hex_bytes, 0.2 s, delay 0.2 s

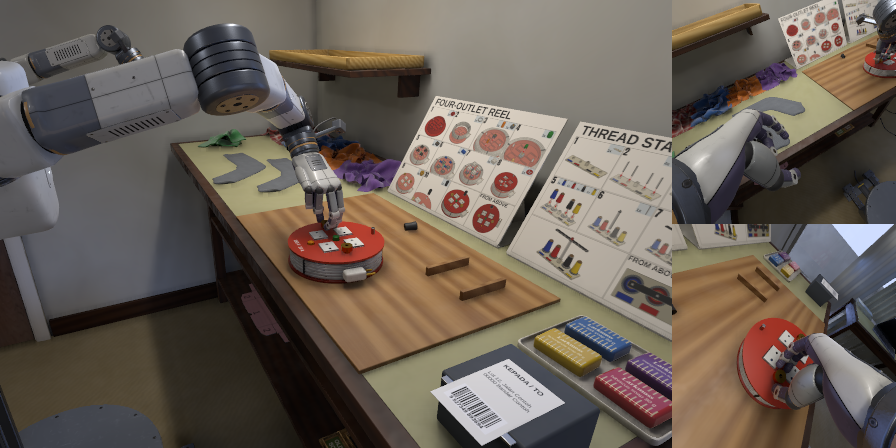R -20 352 850, 0 100 0, 53 0 -85, 24, tips 14 27 124, 24 66 125, 7 67 125, -10 42 57, -22 41 51. L -481 195 1263, 11 93 -36, -95 -2 -32, 27, tips 15 -14 124, 21 -77 125, 6 -34 76, -9 -32 67, -20 -34 61. Base. Camera 1225, 0 39 92, 100 0 0

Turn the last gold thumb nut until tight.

7FE7F88028037FD2DDBD08008008008008008008008008008017FF8188067E9815800800800800800800B84800800800800800800800800800800800800800800800800800800
